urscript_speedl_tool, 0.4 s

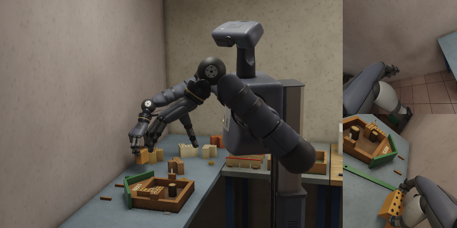R -171 687 2057, 0 100 0, -50 0 -86, 57, tips 15 10 124, 23 82 125, 6 82 125, -10 40 60, -21 40 55. L -10 370 1145, 0 100 0, 100 0 6, 96, tips 15 12 123, 21 -106 124, 4 -106 125, -13 -107 122, -28 -104 102. Base. Camera 797, -1 24 97, 100 4 0

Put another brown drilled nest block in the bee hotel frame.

speedl(in_tool([0.088, 0.050, -0.166, -0.01, -0.02, -1.04]), a=5) # right
rq_move(142) # right
set_thumb([0.000, 0.000, 0.000]) # right
set_index([0.000, 0.003, -0.002]) # right
set_middle([0.000, 0.000, 0.000]) # right
set_ring([0.000, 0.001, -0.003]) # right
set_little([-0.002, 0.000, -0.006]) # right
speedl(in_tool([0.000, 0.000, 0.000, 0.00, 0.00, 0.00]), a=5) # left
rq_move(0) # left
set_thumb([0.000, 0.000, 0.000]) # left
set_index([0.000, 0.000, 0.000]) # left
set_middle([0.000, 0.000, 0.000]) # left
set_ring([0.000, 0.000, 0.000]) # left
set_little([0.000, 0.000, 0.000]) # left
set_base([0.000, 0.000, 0.000])
